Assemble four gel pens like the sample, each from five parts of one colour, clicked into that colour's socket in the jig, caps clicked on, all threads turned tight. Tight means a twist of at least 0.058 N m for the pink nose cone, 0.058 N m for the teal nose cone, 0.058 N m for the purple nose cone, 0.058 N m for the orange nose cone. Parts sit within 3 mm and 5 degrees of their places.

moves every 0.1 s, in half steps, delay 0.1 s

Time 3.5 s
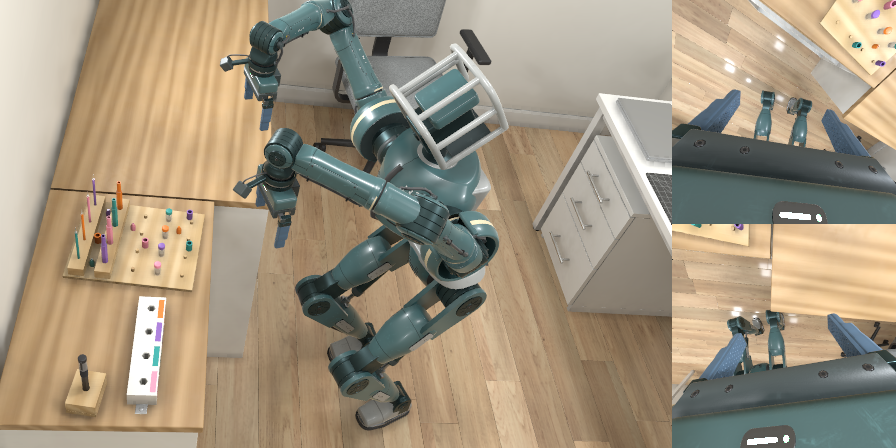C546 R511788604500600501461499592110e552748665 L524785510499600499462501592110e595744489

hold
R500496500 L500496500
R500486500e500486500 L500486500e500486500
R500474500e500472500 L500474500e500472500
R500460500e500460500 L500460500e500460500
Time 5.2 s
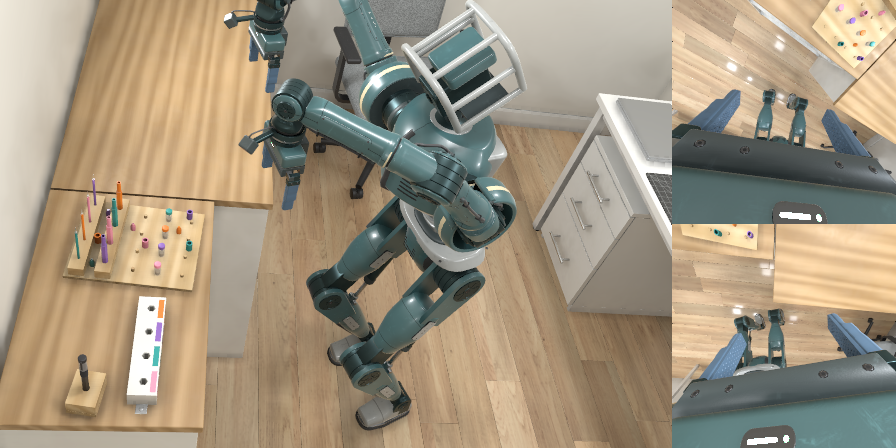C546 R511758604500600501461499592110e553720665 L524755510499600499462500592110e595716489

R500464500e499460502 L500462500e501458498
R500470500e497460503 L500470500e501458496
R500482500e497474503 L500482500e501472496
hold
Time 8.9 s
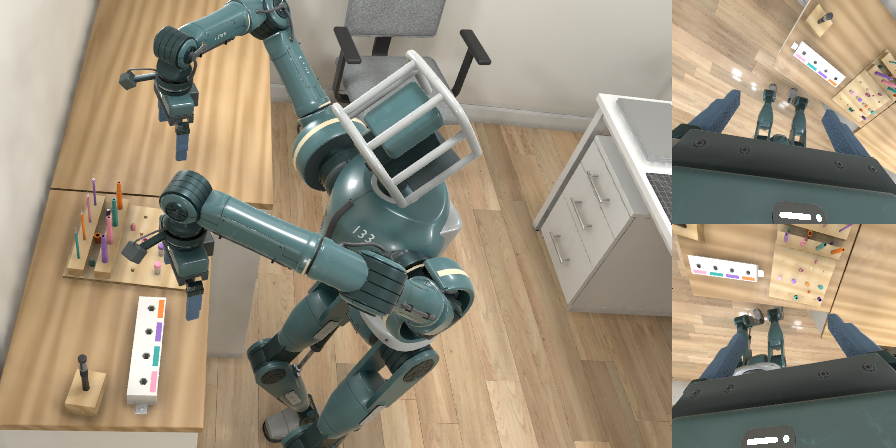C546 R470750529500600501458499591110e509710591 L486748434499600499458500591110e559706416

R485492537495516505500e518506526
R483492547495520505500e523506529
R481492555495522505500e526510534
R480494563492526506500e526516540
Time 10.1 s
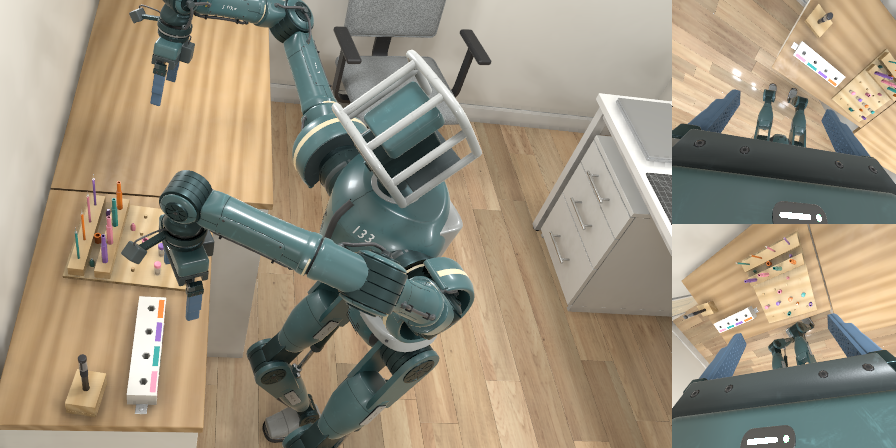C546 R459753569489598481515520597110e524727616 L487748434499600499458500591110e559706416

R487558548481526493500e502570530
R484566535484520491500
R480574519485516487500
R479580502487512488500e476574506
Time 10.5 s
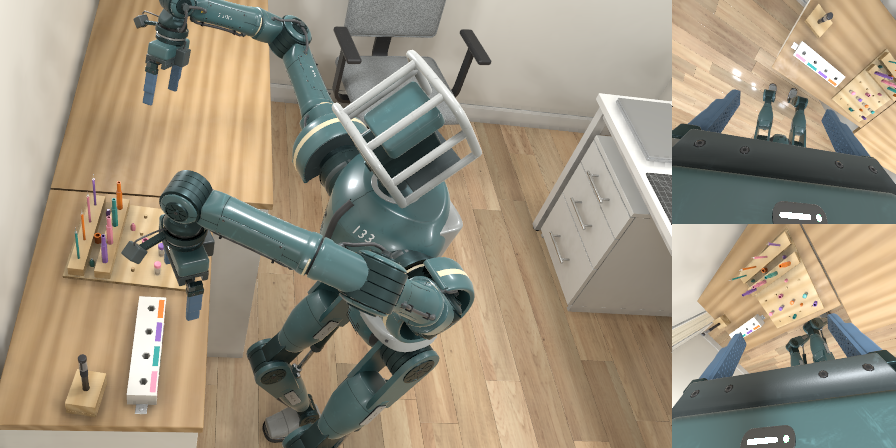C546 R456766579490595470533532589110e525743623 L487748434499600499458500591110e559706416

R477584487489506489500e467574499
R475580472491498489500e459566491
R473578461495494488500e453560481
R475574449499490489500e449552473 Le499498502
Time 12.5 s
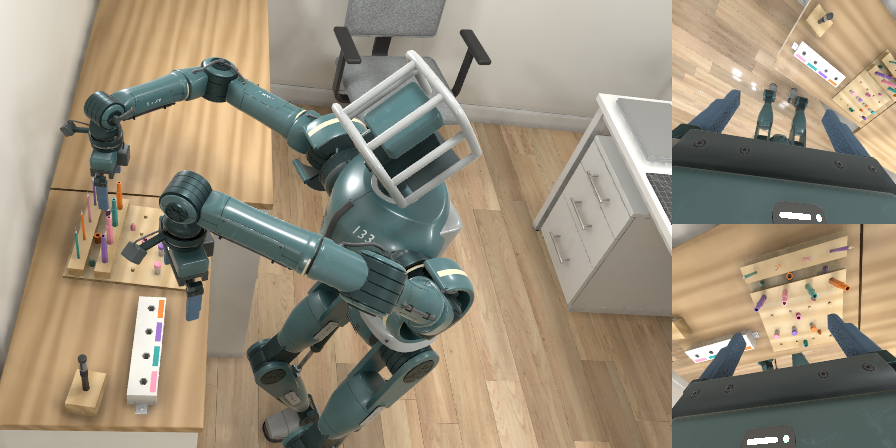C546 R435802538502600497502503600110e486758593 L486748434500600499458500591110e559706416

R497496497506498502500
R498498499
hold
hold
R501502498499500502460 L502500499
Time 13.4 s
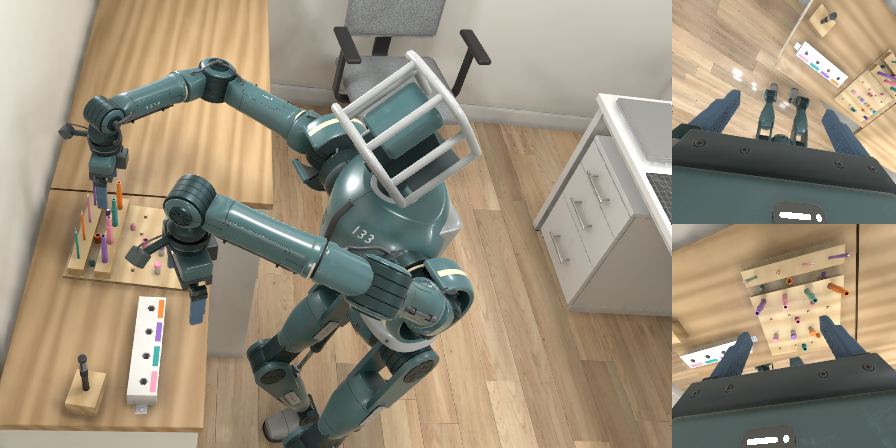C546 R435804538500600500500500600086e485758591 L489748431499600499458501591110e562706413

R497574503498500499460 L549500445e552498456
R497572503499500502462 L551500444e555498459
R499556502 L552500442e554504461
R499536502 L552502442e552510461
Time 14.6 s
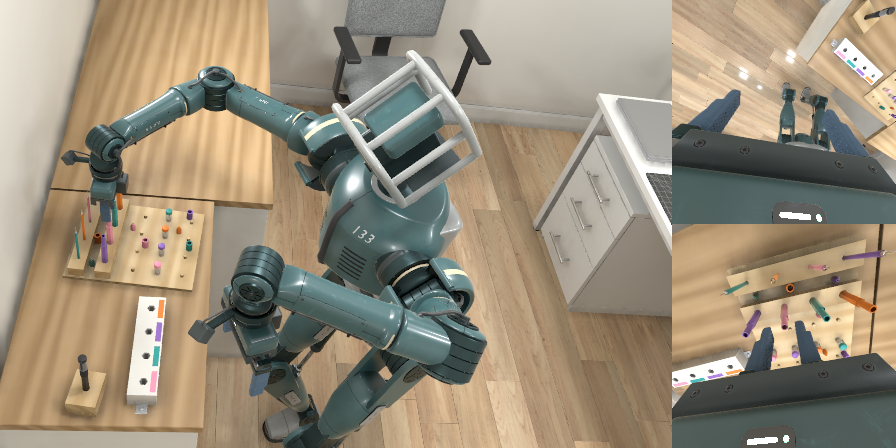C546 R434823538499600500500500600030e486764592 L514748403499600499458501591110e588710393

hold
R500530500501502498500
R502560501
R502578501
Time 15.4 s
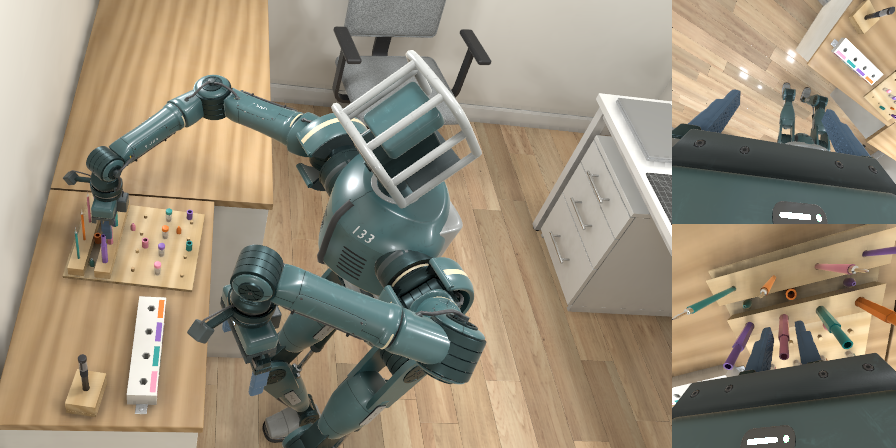C546 R434838538500600500501500600030e485770591 L514748403500600499458501591110e587710393

hold
R500500500500500500470
hold
hold
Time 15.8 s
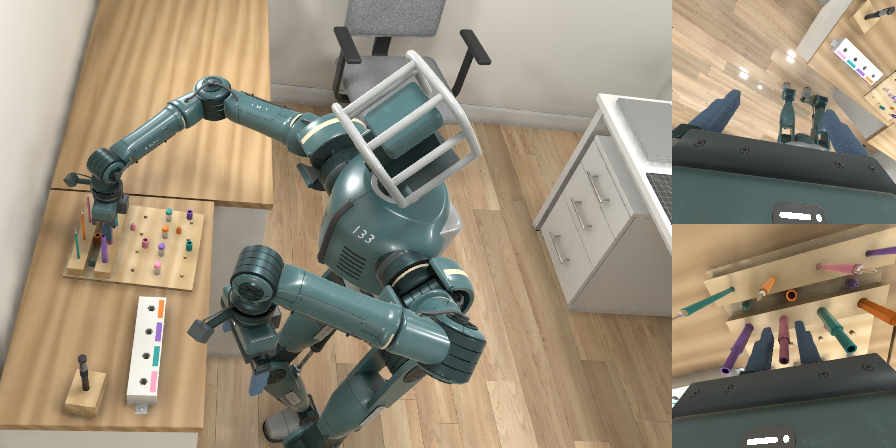C546 R434839538500600500501500600026e485770591 L514748403500600499458501591110e587710393

hold
hold
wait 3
R500490500
R500476500
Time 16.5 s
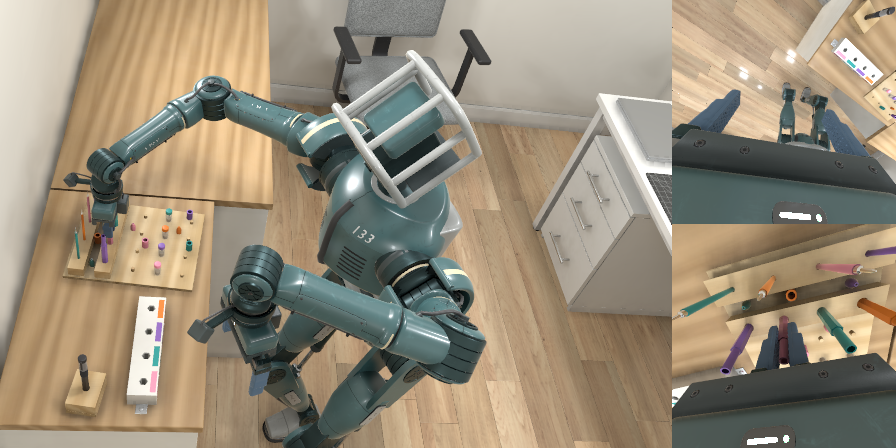C546 R434839538500600500501500600012e485770591 L514748403500600499458501591110e587710393

R500460500e501480504
R501448498e501476504
R502426494e501472504
R505408489e499470502
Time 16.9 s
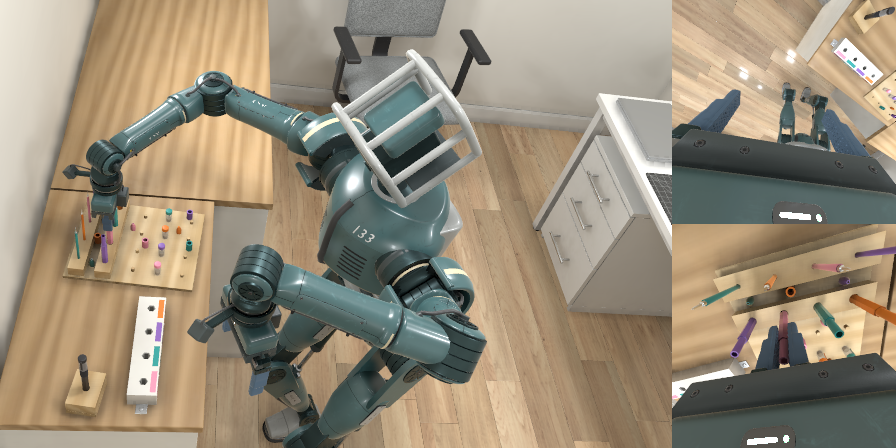C546 R434832538500600500501500600012e486767592 L514748403500600499458501591110e587710393

R509400474e494466490
R517406455500498500500
R526422430
R532440415500498500500
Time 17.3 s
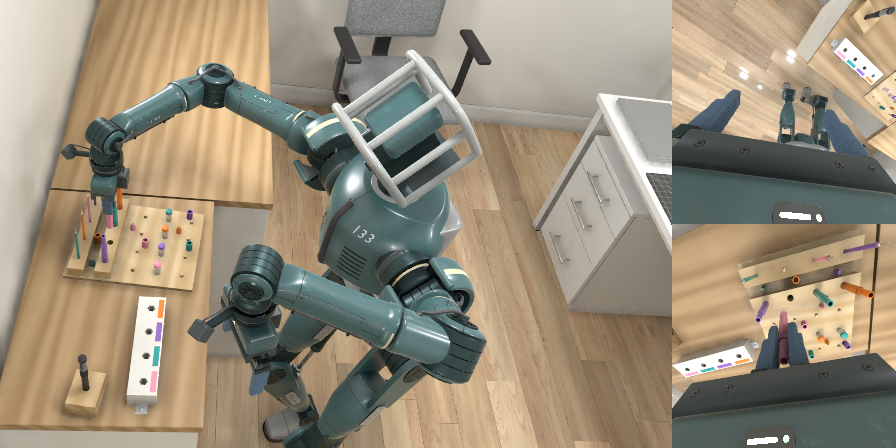C546 R436812533500600499501501600012e484760590 L514747403500600499458501591110e587710393

R537460404501498498500
R540476401501498498500
R539488397500498500500
R540496395498496499500
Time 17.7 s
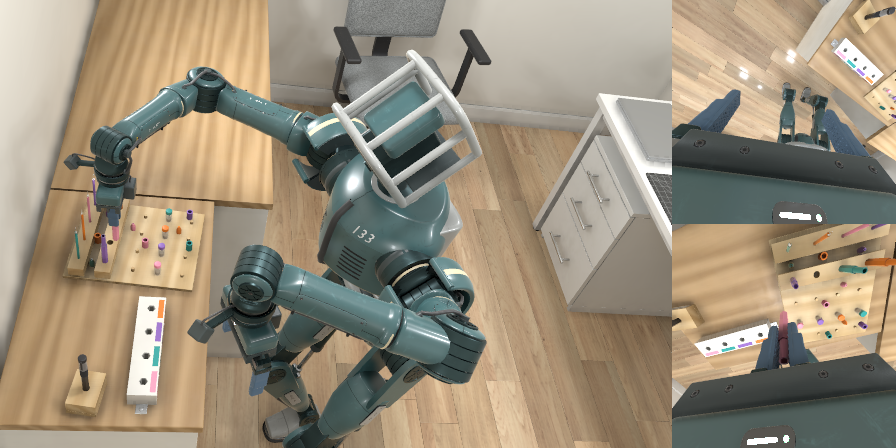C546 R444803514500600500499500600012e480757578 L514748403500600499458501591110e587710393

R539506397
R539514397500498500500e487494420
R539518399499498502500
R539522399498496501500
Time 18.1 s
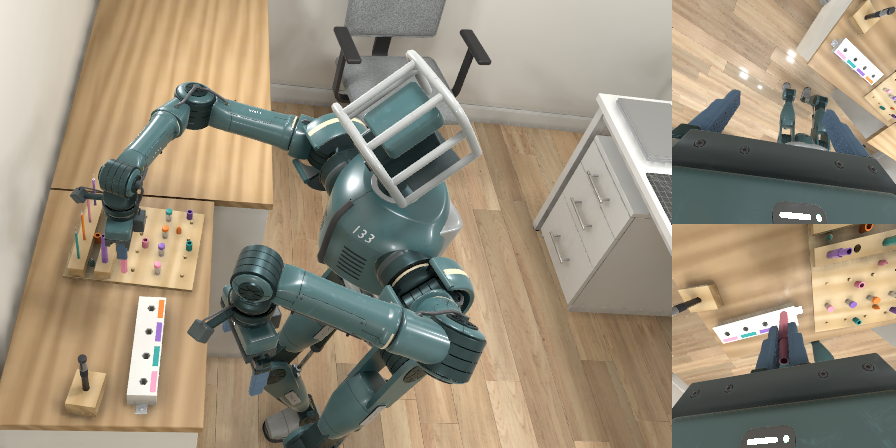C546 R452803492501600500497500600012e476756562 L514748403500600499458501591110e587710393

R538528401
R539532399500498500500
R538536401500498500500
R538542402
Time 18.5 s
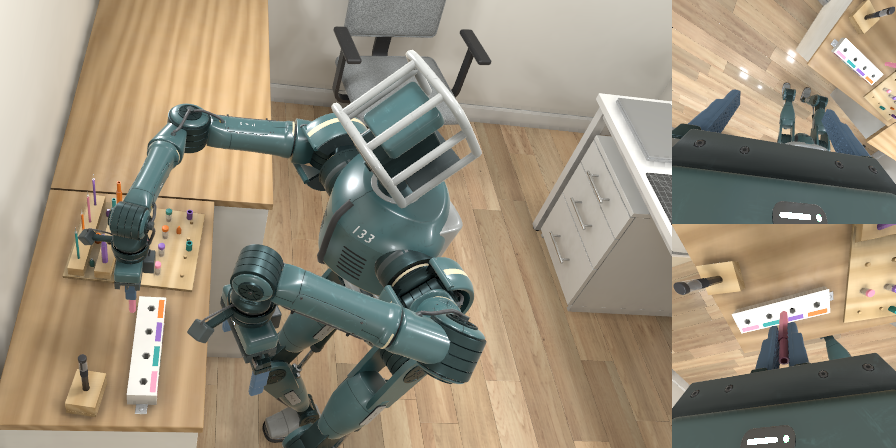C546 R460809471500600500496500600012e476758544 L514748403500600499458501591110e587710393

R535548406498496499500
R532552415
R523548440
R514538466499500502500
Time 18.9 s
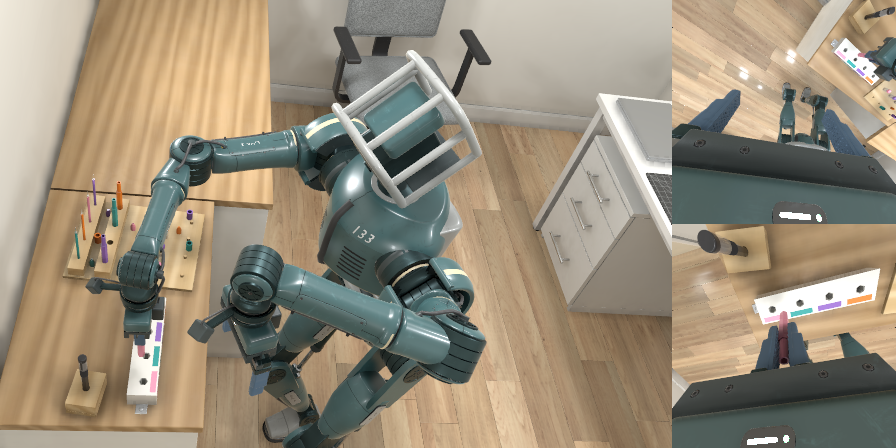C546 R467819451501600500494500600012e481763525 L514748403500600499458501591110e587710393

R504522485
R501508496 L500500500
hold
hold
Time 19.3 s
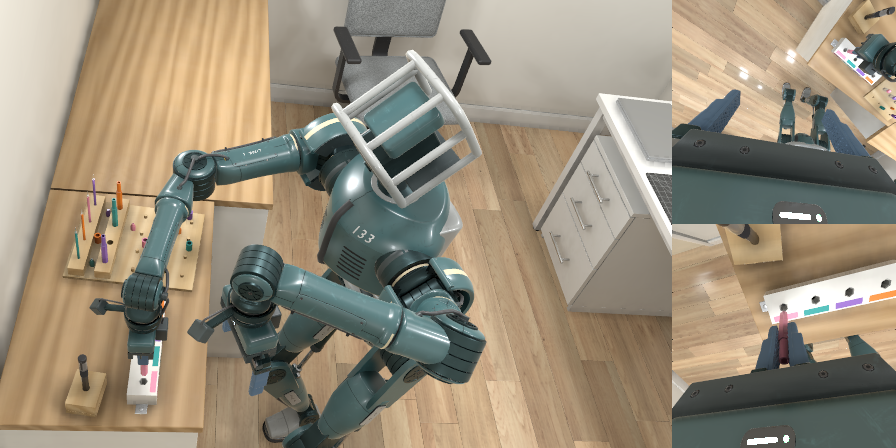C546 R469824446501600500494500600012e483765520 L514748403500600499458501591110e587710393

hold
hold
R498528499
R497552497
R497550497
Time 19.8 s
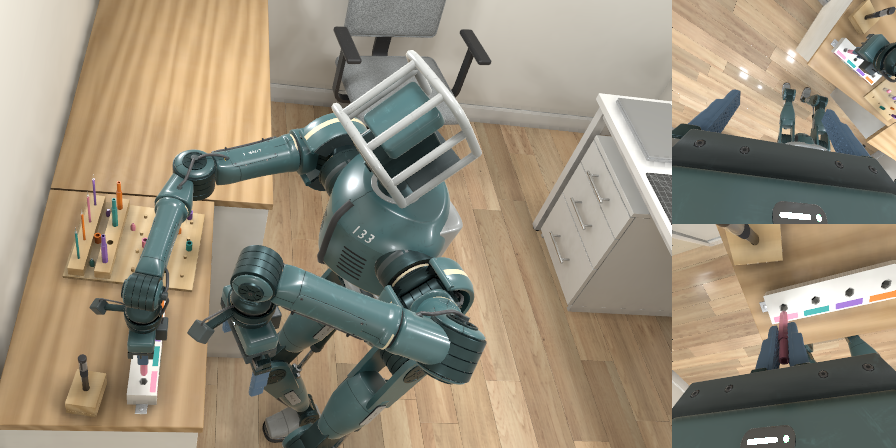C546 R469825447500600500494500600012e483766520 L514748403500600499458501591110e587710393

R498528499
R499526502
R500534500
R501534498
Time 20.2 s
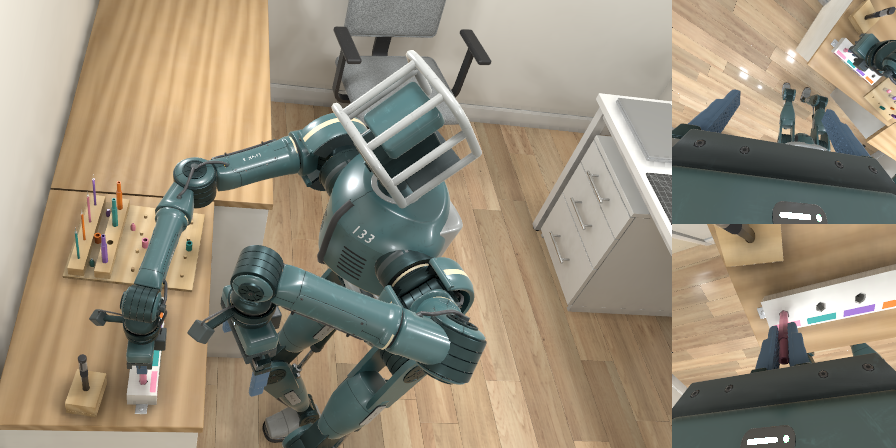C546 R469833446501600500494500600012e484770519 L514748403500600499458501591110e587710393

R500528500
R500526500
R498528499
R498522499
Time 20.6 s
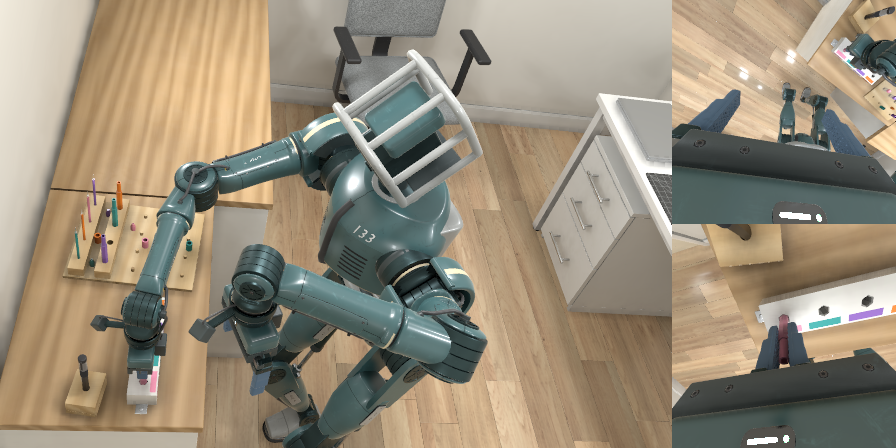C546 R469838446500600500494500600012e484773519 L515747403499600499458501591110e587710393

hold
R500504500
R500498500
hold
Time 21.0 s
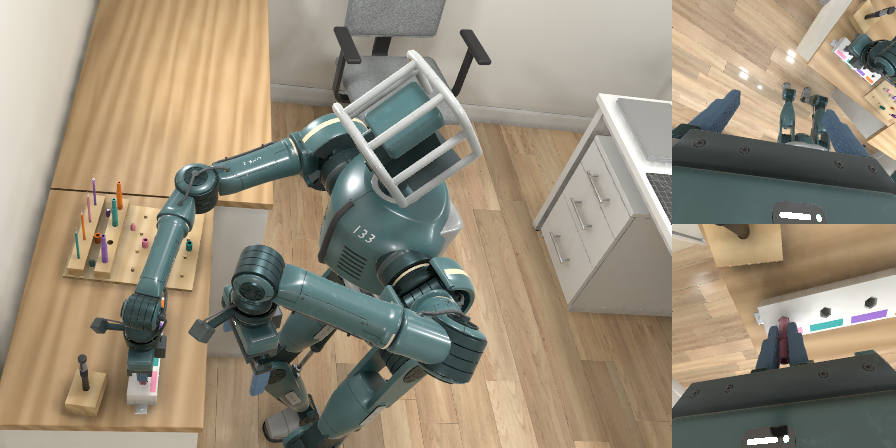C546 R469839446501600500494500600012e484773518 L514748403499600499458501591110e588710393

R498496499
hold
hold
R500496500499500502518
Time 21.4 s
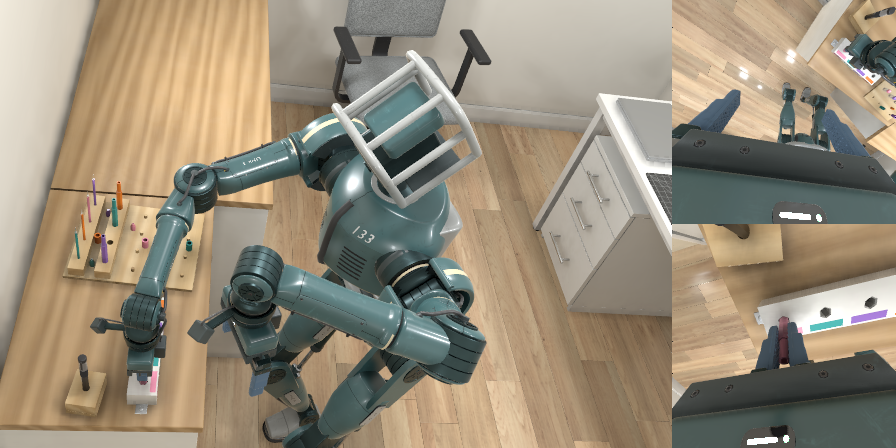C546 R469839446501600500494500600012e484773519 L514748403500600499458501591110e587710393

hold
hold
hold
R500502500
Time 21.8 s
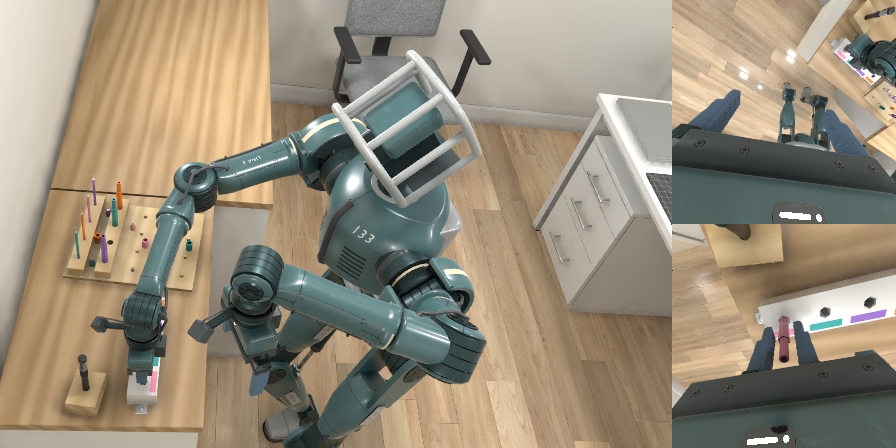C546 R469839446500600500494500600030e484773519 L514748403500600499458501591110e587710393

hold
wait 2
R500486500
R500468500
R500444500
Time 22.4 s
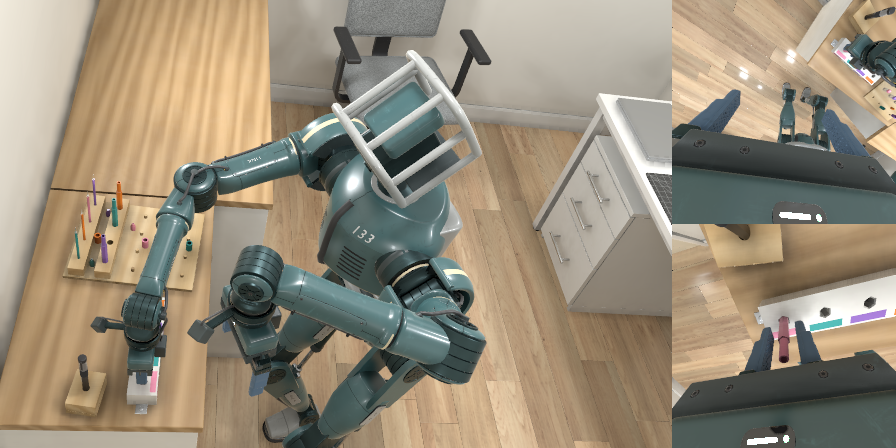C546 R469838446500600500494500600030e484773519 L514748403500600499458501591110e587710393

R499430502
R495424511
R492434527
R482450557
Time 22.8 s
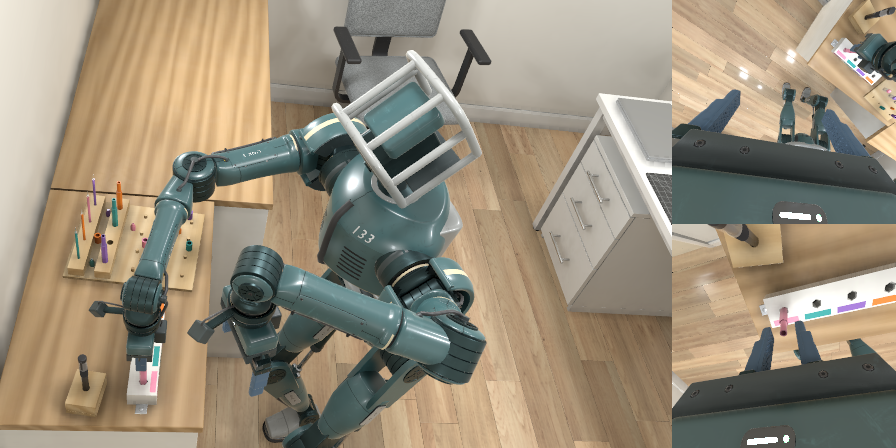C546 R468825447500600499494501600030e482766521 L514748403500600499458501591110e587710393

R472464586501502498500
R465474602
R466482607501502498500
R466488607500502500500
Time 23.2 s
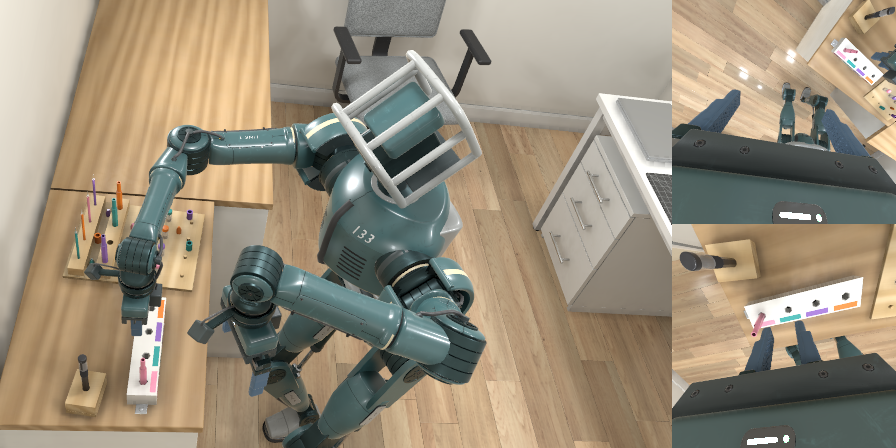C546 R463816463500600499494501600030e477761537 L514748403500600499458501591110e587710393

R466490607502502501500
R464494606502502501500
R464496608501504498500
R466498609
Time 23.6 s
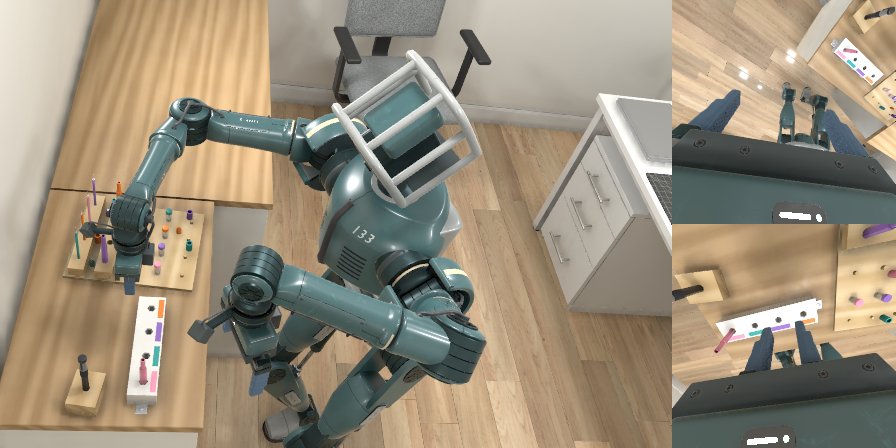C546 R456814486500600499496501600030e475760558 L514748403500600499458501591110e587710393

R466500609
R466502607502502501500
R464504606
R464506608502502501500e530496573
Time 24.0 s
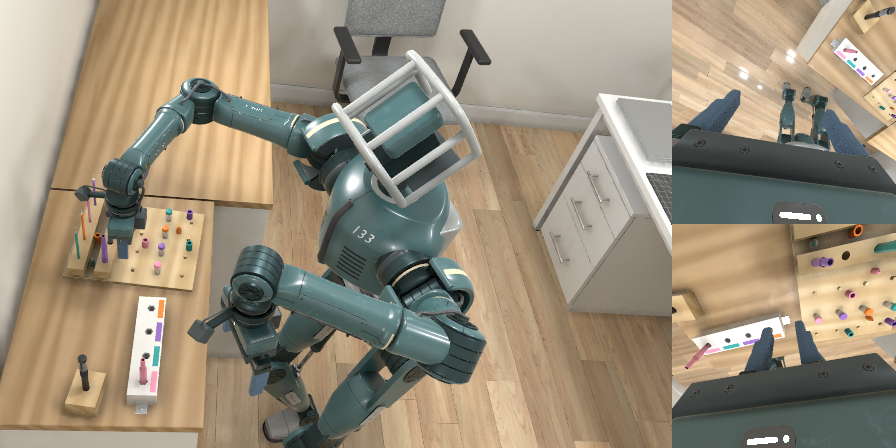C546 R449814508500600499498501600030e479761577 L514748403500600499458501591110e587710393

R466508609500502500500
R466510607500504500500
R466516607
R465520602
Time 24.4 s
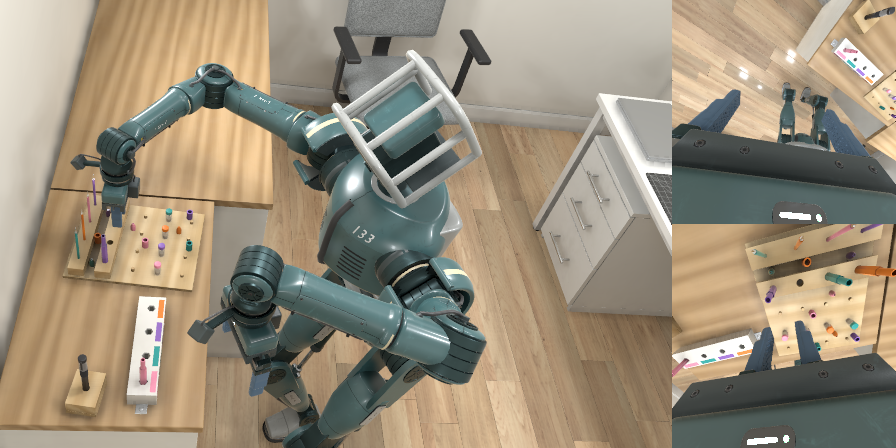C546 R442815528500600499499501600030e485761592 L514748403500600499458501591110e587710393

R467526597502502501500
R478530573
R486528544
R495518519
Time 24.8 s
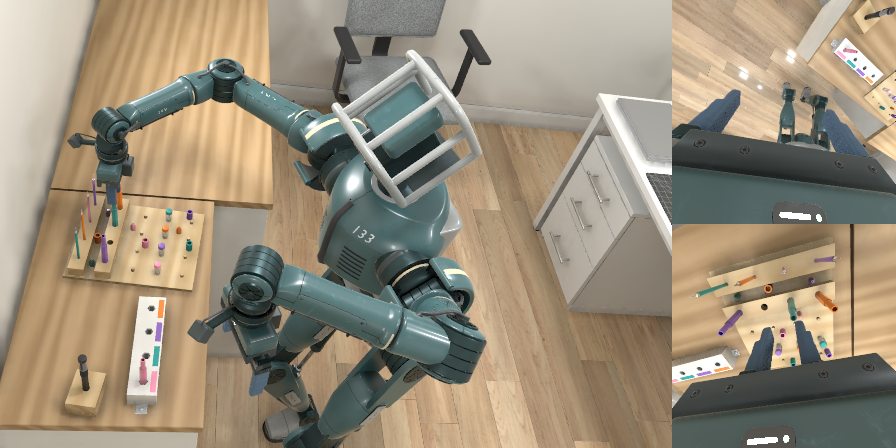C546 R435820550500600500501500600030e491763600 L514748403500600499458501591110e587710393

hold
R500500500
hold
R498504499
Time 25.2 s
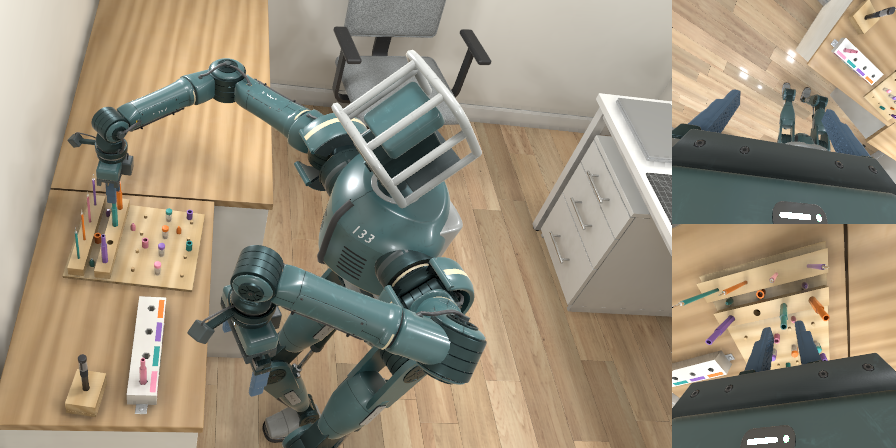C546 R434823553500600500501500600030e492764601 L514748403500600499458501591110e587710393

R498530499
R500560500
R502574501
R500570500
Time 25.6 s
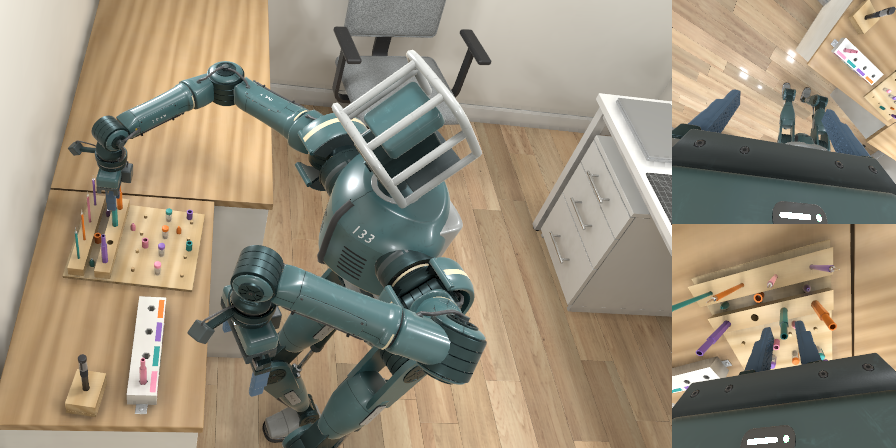C546 R434831553500600500501500600030e491766600 L514748403500600499458501591110e587710393

R500546500
R500524500
hold
hold
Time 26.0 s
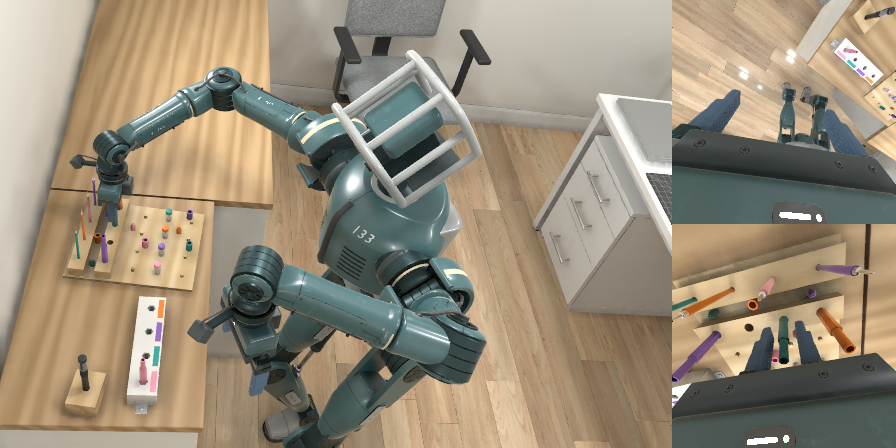C546 R434839553500600500501500600030e491769599 L514748403500600499458501591110e587710393

R500500500500500500470
hold
hold
hold
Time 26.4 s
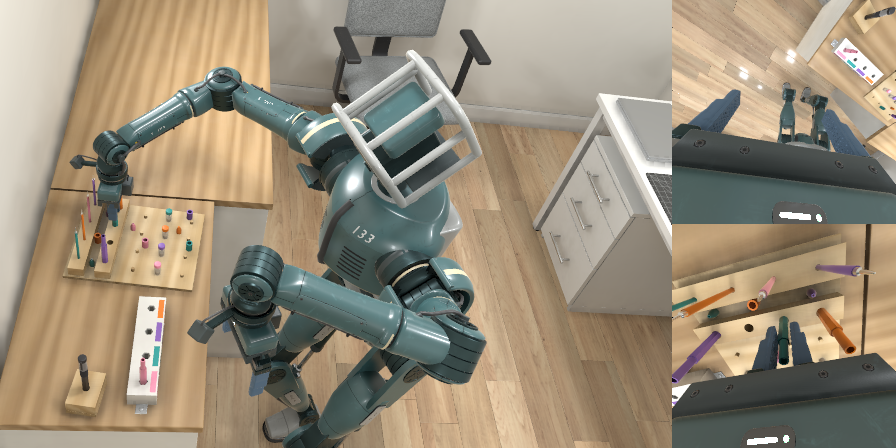C546 R434839553500600500501500600013e491769599 L514748403500600499458501591110e587710393

hold
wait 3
R500488500
R500476500
R500462500e503484505
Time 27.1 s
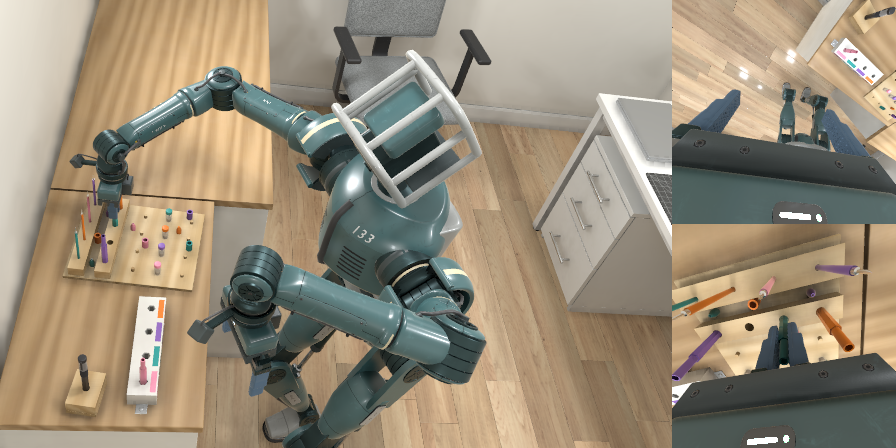C546 R434838553500600500501500600012e491769599 L514748403500600499458501591110e587710393

R501452496e503480505
R508448479e498478499
R516450457e494484492
R526458430
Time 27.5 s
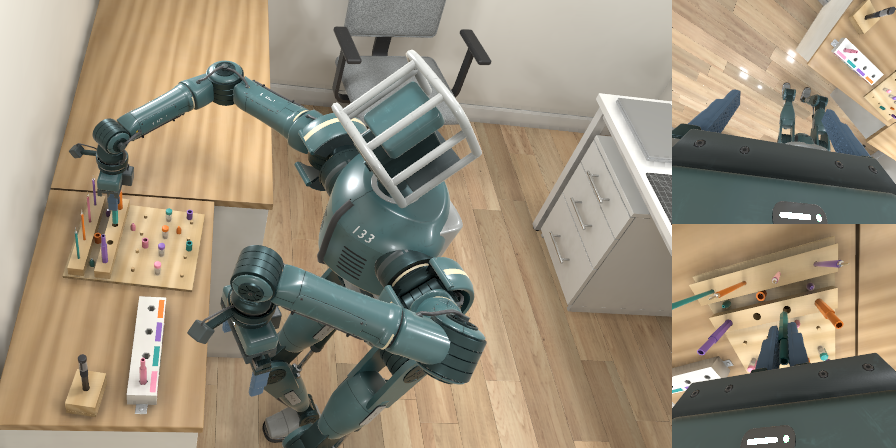C546 R435828550500600500501500600012e491765600 L514748403500600499458501591110e587710393

R531470411500498500500
R535480404500496500500
R536486402
R536490400498498499500
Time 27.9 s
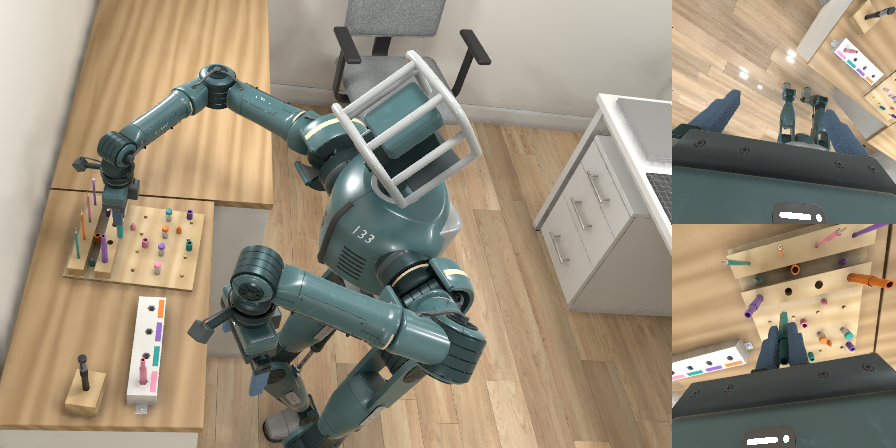C546 R442822532500600500499500600012e486764593 L514748403500600499458501591110e587710393

R537494398498498499500
R536498402
R538500401500498500500e472496428
R538502402500496500500e477496427
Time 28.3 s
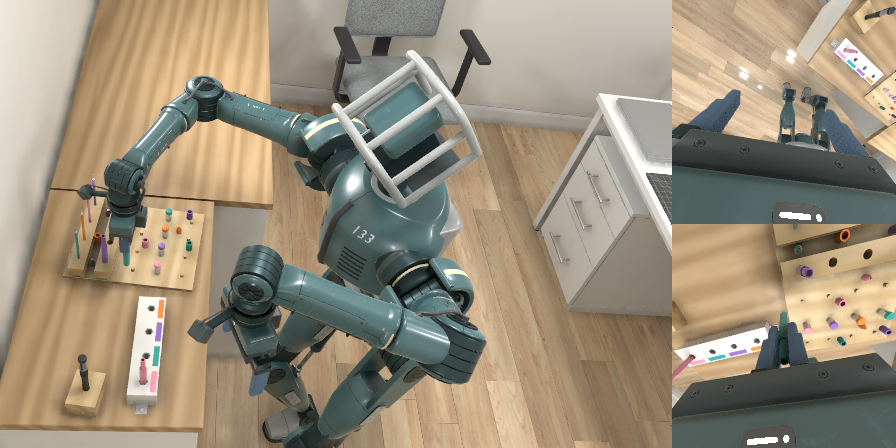C546 R449821511500600500498500600012e480764581 L514748403500600499458501591110e587710393

R536502402e480496424
R536504400498498499500
R536506400500498500500
R536508400500496500500
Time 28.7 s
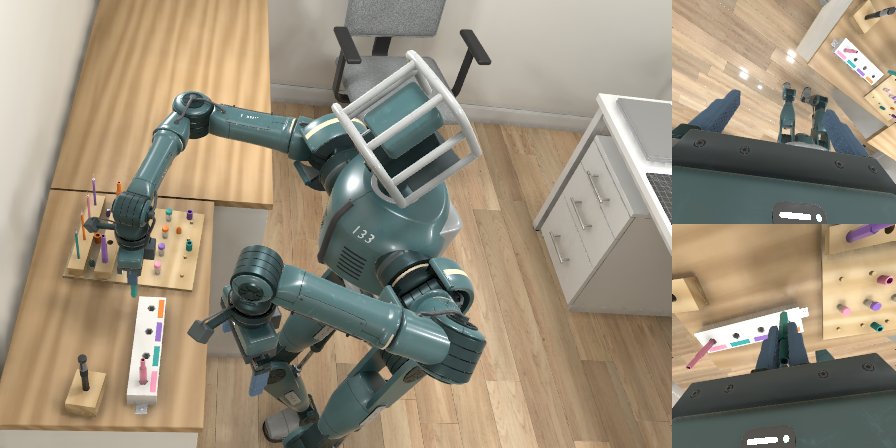C546 R457822490500600500496500600012e476763565 L514748403500600499458501591110e587710393

R536512402
R535516404
R533520412498498499500
R525522434
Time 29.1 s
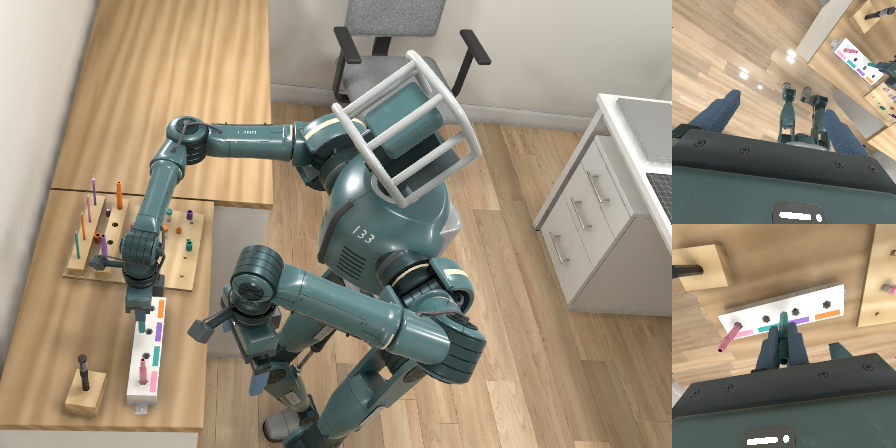C546 R465824469500600500495500600012e476765545 L514748403500600499458501591110e587710393

R514520458
R505512481
hold
hold
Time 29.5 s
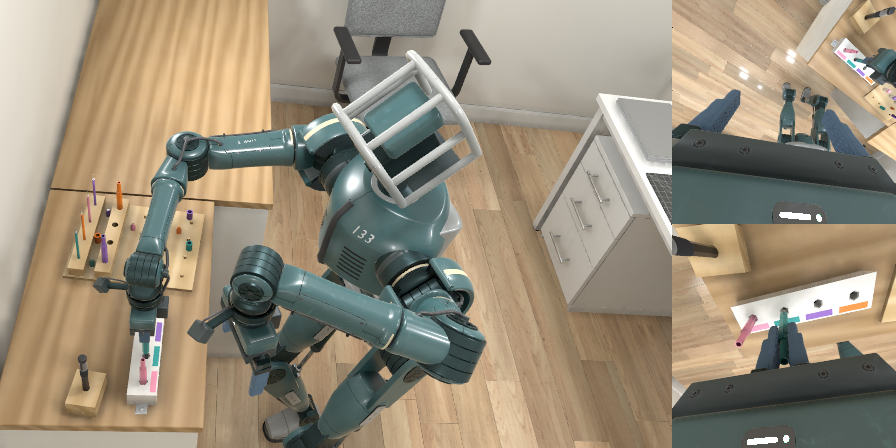C546 R467828462501600500494500600012e477767536 L514748403500600499458501591110e587710393

hold
hold
R500514500
R500526500
R502526501
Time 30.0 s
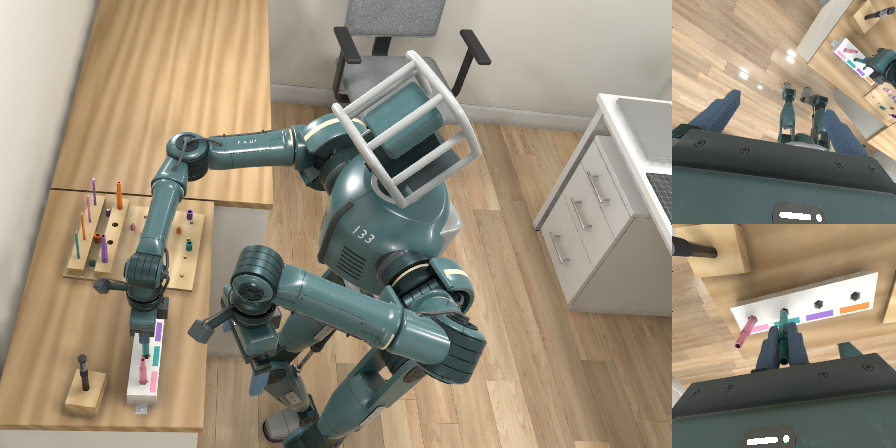C546 R467830462501600500494500600012e477768536 L514748403500600499458501591110e587710393

R500520500
R500526500
R500532500
R500532500
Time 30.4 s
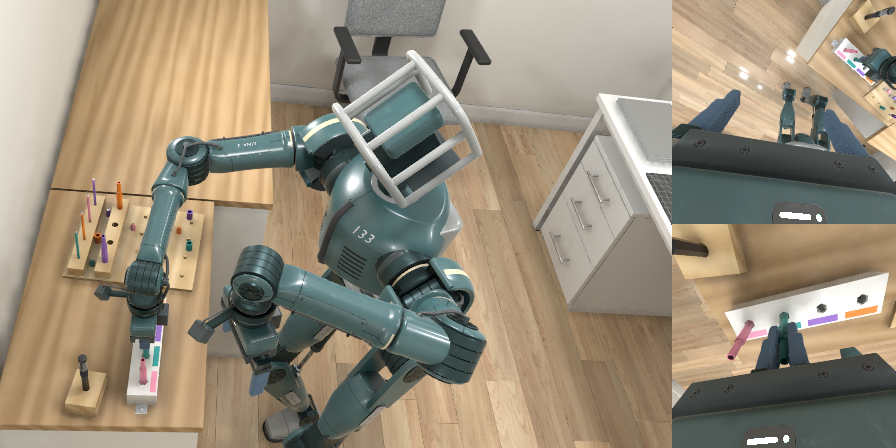C546 R468835462501600500494500600012e478770535 L514748403500600499458501591110e587710393

R500530500
R500528500
R500530500
R500522500
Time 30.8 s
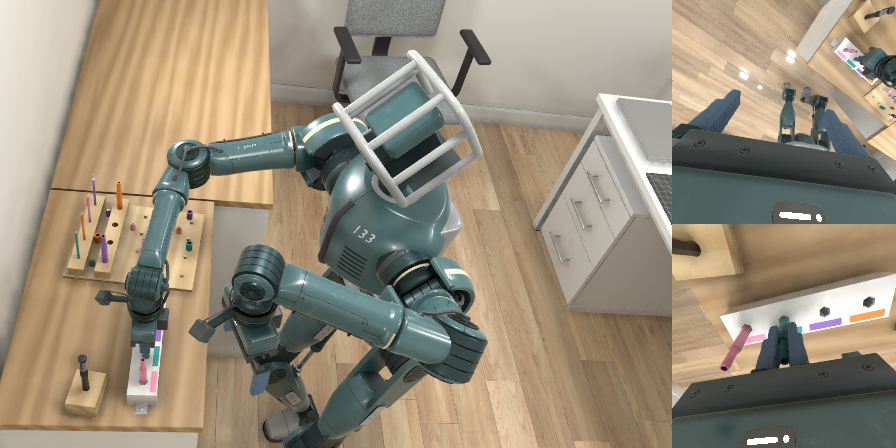C546 R468839462500600500494500600012e478773535 L515748403499600499458501591110e588710393

hold
R500506500
R500500500
R500498500
hold
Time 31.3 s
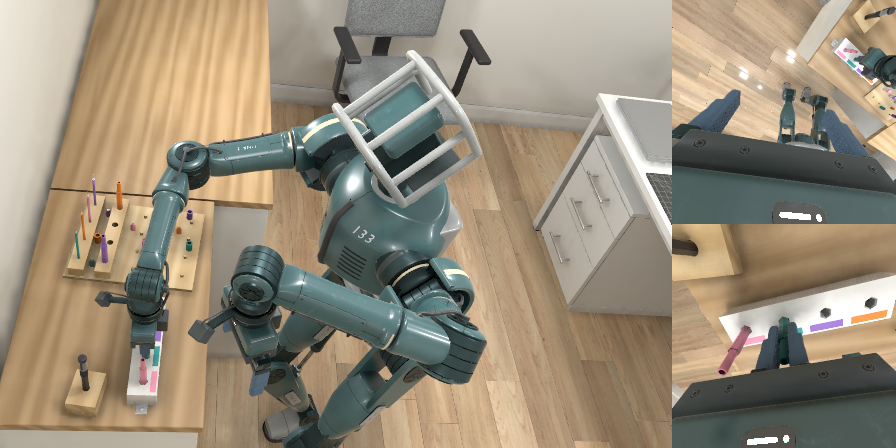C546 R468839462500600500494500600012e478773535 L514748403500600499458501591110e587710393

hold
hold
R500498500500500500518
hold
hold
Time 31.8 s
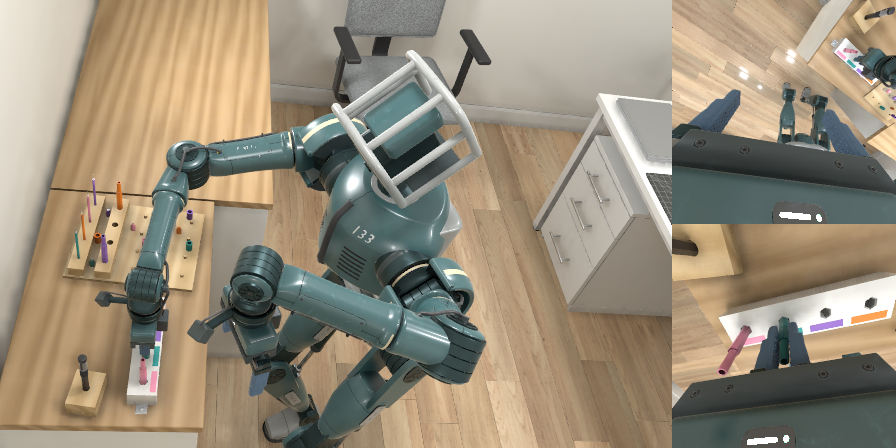C546 R468839462500600500494500600018e478773535 L514748403500600499458501591110e587710393

hold
hold
hold
R500486500
R500468500
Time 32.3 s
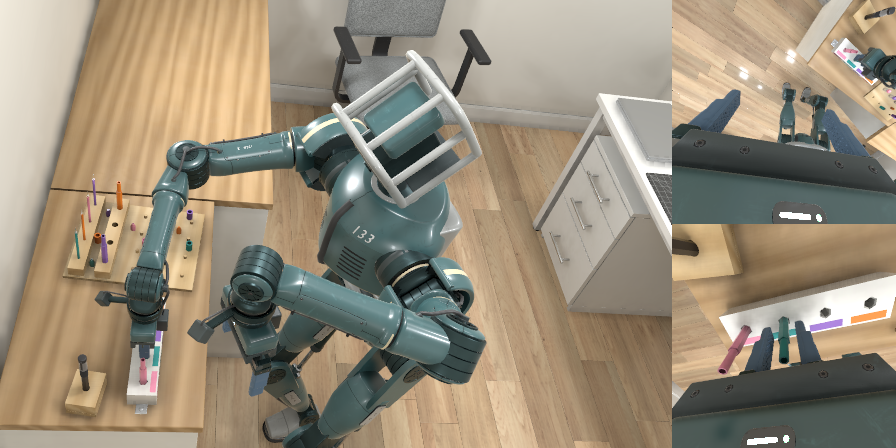C546 R468839462500600500494500600030e478773535 L514748403500600499458501591110e587710393

R500444500
R499430502
R496430507
R490440520
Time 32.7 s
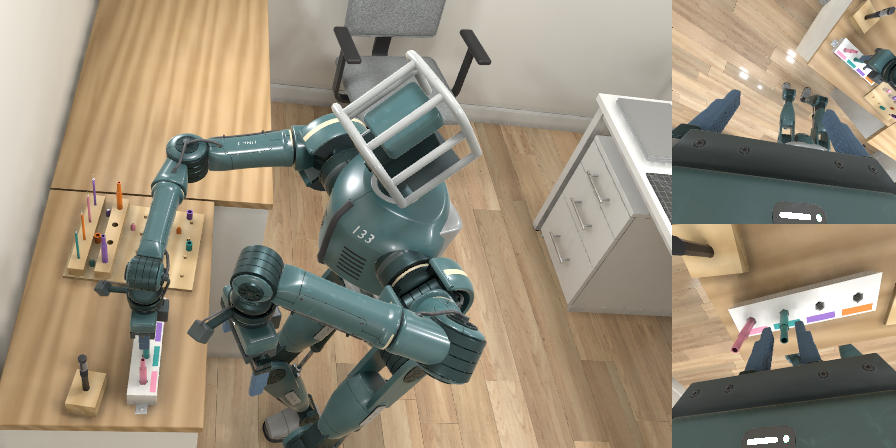C546 R467829462500600499494501600030e477768536 L514748403500600499458501591110e587710393

R474456547
R459466572500502500500
R453480589500504500500
R451486592
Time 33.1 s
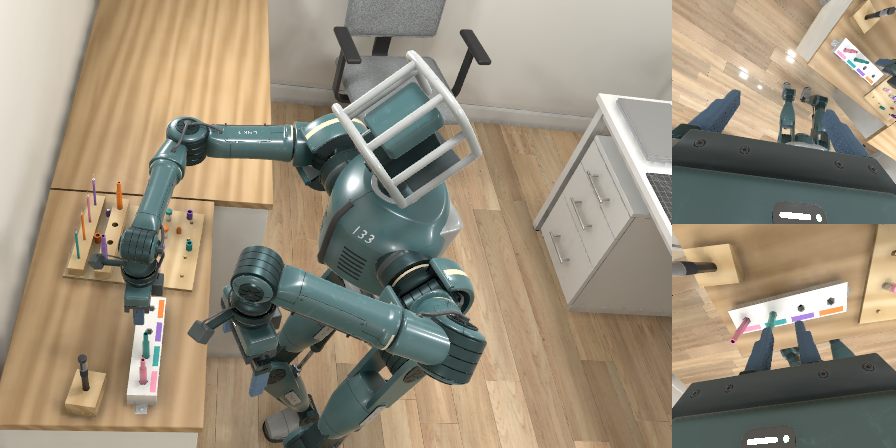C546 R462818471500600499494501600030e476763545 L514748403500600499458501591110e587710393

R449492594502504501500
R450496592
R451500592501502498500
R449502594501504498500
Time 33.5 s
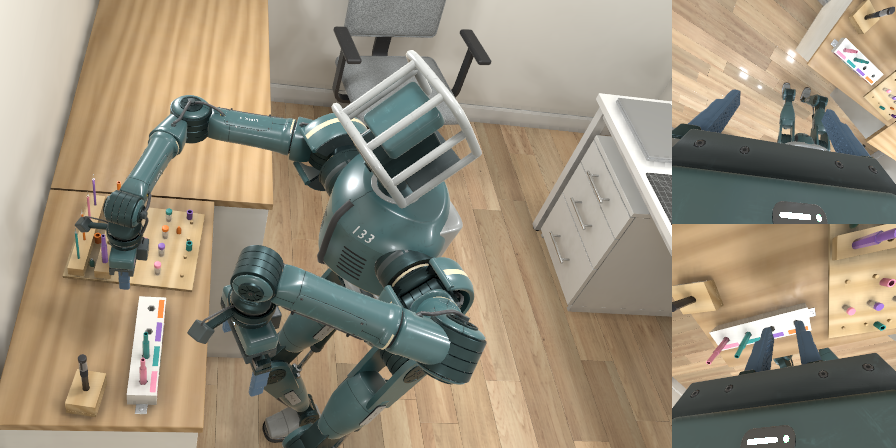C546 R452816490500600500497500600030e476762561 L514748403500600499458501591110e587710393

R449506594
R449510594500504500500
R453516589
R454520583502504501500e515498544
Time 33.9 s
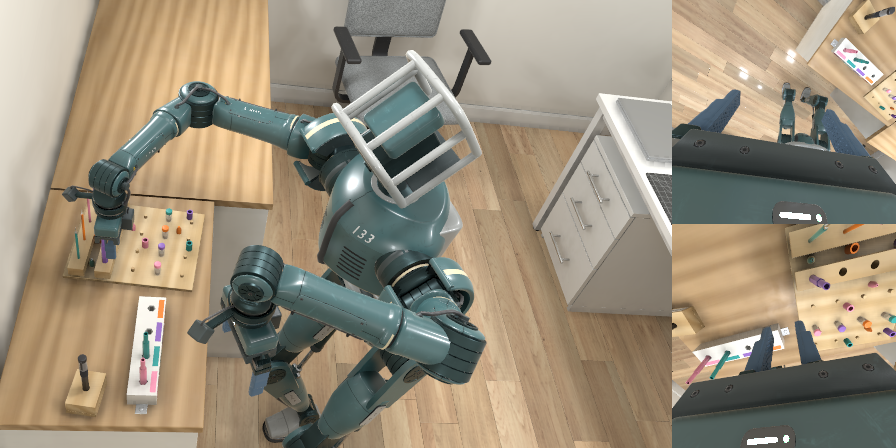C546 R441817510501600499499501600030e478763575 L514748403500600499458501591110e587710393

R466522563
R479520538
R491514516
R496506505
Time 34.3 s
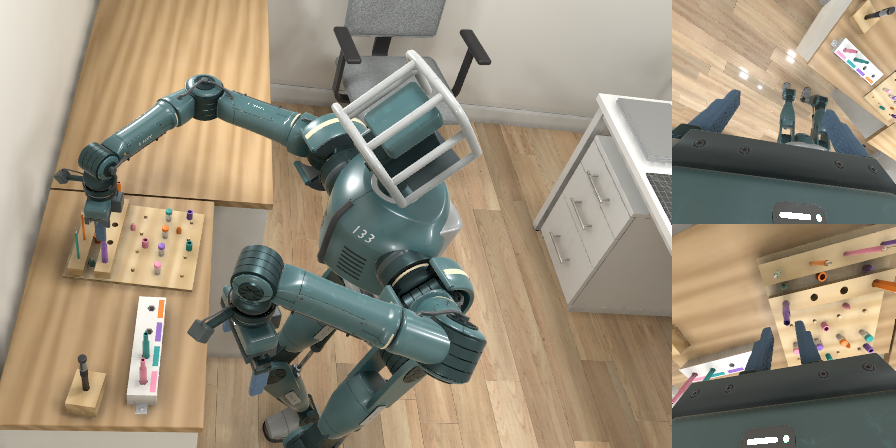C546 R434822523501600500501500600030e481763582 L514748403500600499458501591110e587710393

R500502500
hold
hold
hold
R500530500
